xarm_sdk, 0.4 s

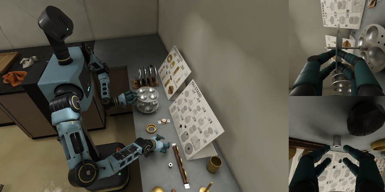R 505 -242 48, 63 36 -69, -50 86 0, 30, tips 19 -23 131, 19 23 131, -19 23 131, -19 -23 131. L 382 106 146, 99 16 0, 0 0 -100, 0, tips 18 5 130, 19 -7 130, -19 -7 131, -19 6 130. Base. Camera 349 -734 945, 8 72 -69, 99 -15 -5
right.set_servo_cartesian([504.7, -241.8, 47.7, -179.6, 46.3, -149.6])
right.set_gripper_position(228)
right.move_thumb(18.6, -23.1, 131.2)
right.move_index(18.6, 23.1, 131.3)
right.move_middle(-18.6, 23.2, 131.3)
right.move_ring(-18.6, -23.2, 131.3)
left.set_servo_cartesian([382.0, 106.3, 145.7, -90.0, 0.2, -80.6])
left.set_gripper_position(0)
left.move_thumb(18.1, 5.5, 129.9)
left.move_index(18.6, -6.5, 130.4)
left.move_middle(-18.6, -6.5, 130.6)
left.move_ring(-18.6, 5.6, 130.3)
base.move(0.0, 0.0, 0.0)

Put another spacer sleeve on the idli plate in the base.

right.set_servo_cartesian([504.3, -241.0, 34.9, -179.9, 46.2, -149.0])
right.set_gripper_position(230)
right.move_thumb(18.6, -23.3, 131.3)
right.move_index(18.6, 23.3, 131.5)
right.move_middle(-18.6, 23.3, 131.5)
right.move_ring(-18.6, -23.4, 131.5)
left.set_servo_cartesian([381.7, 105.2, 81.1, -90.3, 0.1, -79.6])
left.move_thumb(18.1, -15.8, 117.2)
left.move_index(19.1, 30.3, 100.9)
left.move_middle(-17.6, 30.4, 99.6)
left.move_ring(-18.6, -29.4, 102.0)
base.move(0.0, -0.1, 0.0)
